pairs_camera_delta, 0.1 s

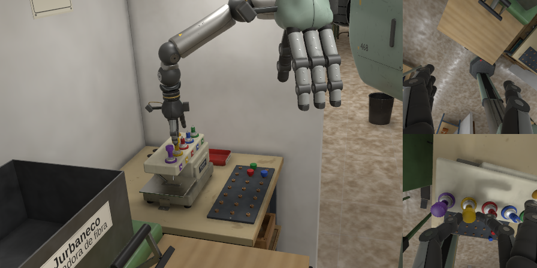R -91 14 1493, 7 92 40, 4 -40 92, 20, tips 0 -21 144, 23 98 133, 0 17 146, -23 97 134. L 151 -77 642, 7 92 37, -16 -36 92, 126, tips 0 76 145, 23 -74 147, 0 -74 147, -23 -74 147. Base. Camera 803, -7 -92 -37

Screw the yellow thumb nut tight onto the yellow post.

R: position x=-1 y=-1 z=+0 rotation rx=+0.7 ry=+9.8 rz=+3.9 grip=-15 thumb thumb_x=+0 thumb_y=+15 thumb_z=-6 index index_x=+0 index_y=-6 index_z=+5 middle middle_x=+0 middle_y=-23 middle_z=-10 ring ring_x=+0 ring_y=-7 ring_z=+5 | L: position x=+0 y=+0 z=+0 rotation rx=+0.0 ry=+0.0 rz=+0.1 | base forward=+0 left=+0 turn_left=+0.0
